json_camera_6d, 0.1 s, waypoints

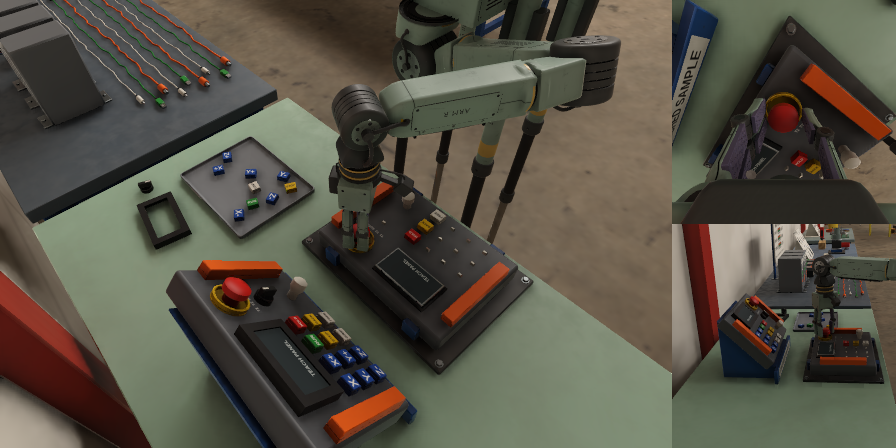R 42 9 806, 4 64 77, 24 -75 61, 46. Base. Camera 716, -3 -63 -77
{"arm": {"position": [0.042, 0.009, 0.806], "rotation": [-0.971, -0.161, 0.177, 0.237, -0.754, 0.613], "gripper": 0.046}, "base": [0.000, 0.000, 0.000]}

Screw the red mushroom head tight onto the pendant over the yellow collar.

{"arm": {"position": [0.041, 0.009, 0.806], "rotation": [-0.995, -0.058, 0.086, 0.099, -0.773, 0.627], "gripper": 0.006}, "base": [0.000, 0.000, 0.000]}
